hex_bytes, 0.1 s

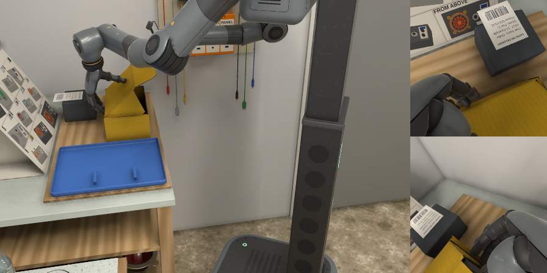R -269 547 1492, -44 61 -66, -56 40 73, 20, tips 17 29 124, 25 65 125, 6 65 124, -14 65 121. L -320 556 1355, 58 67 46, 70 -70 13, 96, tips 17 13 122, 29 -106 123, 6 -107 125, -18 -107 121. Base. Camera 1490, 0 47 88, 100 1 0

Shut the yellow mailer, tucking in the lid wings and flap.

7C97AE76B800800800CB3800800800800800800800800800800800800800800800800800800000800800800800800800800800800800800800800800800
